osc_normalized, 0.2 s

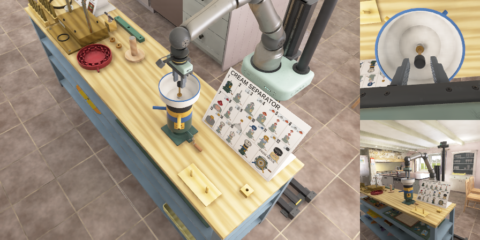R 611 -29 1155, 0 0 -100, 0 -100 0, 39. Base. Camera 1159 660 2049, -38 -47 -80, -78 62 0

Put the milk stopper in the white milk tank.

[0.004, -0.001, 0.195, 0.000, 0.000, 0.000, 0.08, 0.000, 0.000, 0.000]
